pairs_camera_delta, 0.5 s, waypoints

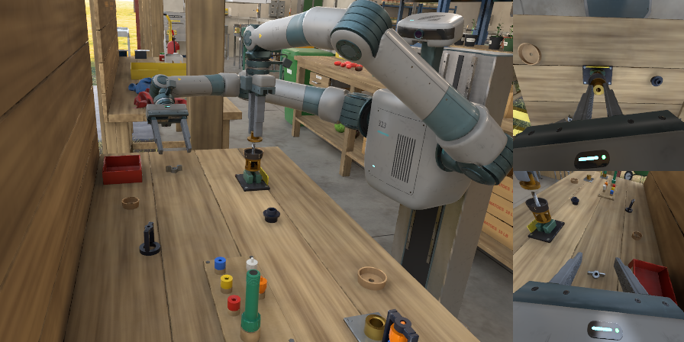R -255 -70 1291, 28 84 -47, -91 8 -40, 78. L -4 -117 1202, -5 93 36, 43 35 -83, 24. Base. Camera 494, 5 -93 -36

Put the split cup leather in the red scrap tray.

R: position x=+105 y=-48 z=-45 rotation rx=+22.0 ry=-20.4 rz=+15.4 | L: position x=+82 y=+63 z=-160 rotation rx=+0.1 ry=-0.1 rz=+0.1 grip=-12 | base forward=+0 left=+0 turn_left=+0.0
